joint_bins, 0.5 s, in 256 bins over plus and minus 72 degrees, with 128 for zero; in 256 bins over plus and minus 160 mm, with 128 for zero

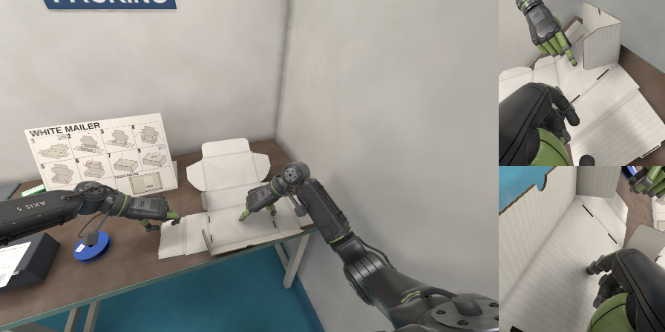R joints 25 24 -13 97 59 -91 -65, 478 -181 864, 18 -4 -98, 10 99 -2, 69, tips 17 -8 123, 15 107 123, 6 44 74, -10 40 66, -22 39 60. L joints 93 36 -123 77 -22 44 82, 509 113 892, 7 -19 -98, 11 98 -18, 22, tips 17 -21 106, 17 -72 108, 7 -44 74, -10 -41 66, -21 -40 59. Torso joints 446. Base. Head -18 40. Camera 101 -25 1426, 73 -24 -64, -31 -95 0

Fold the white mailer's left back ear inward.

128 128 128 128 128 128 128 142 127 128 128 128 128 128 128 128 128 128 128 128 128 128 128 123 131 128 128 128 127 123 59 128 128 128 128 128 128 128 128 128 128 128 128 128 128 128 128 128 128 128 128 128
